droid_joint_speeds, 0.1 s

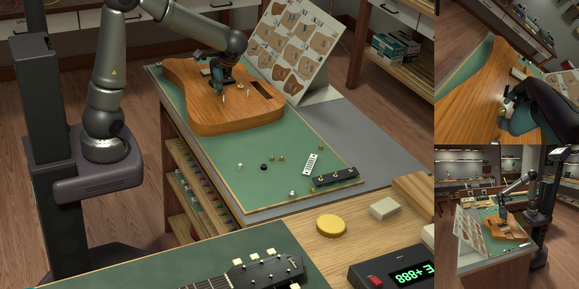R joints -25 16 -29 105 50 67 -109, 453 116 932, 1 0 -100, 13 99 0, 15, tips 15 26 124, 15 68 126, 7 44 75, -10 40 66, -21 39 59. Torso joints 557. Base. Camera -184 -1321 1831, 33 74 -58, 92 -39 2

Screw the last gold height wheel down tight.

[0.22, 0.49, 0.38, -0.71, -0.56, 0.99, -1.25, 0.85, 0.000, 0.000, 0.000, 0.000, 0.000, 0.000, 0.000, 0.000, 0.000, 0.000, 0.000, 0.000, 0.000, 0.000, 0.000, 0.000, 0.000, 0.000, 0.00]
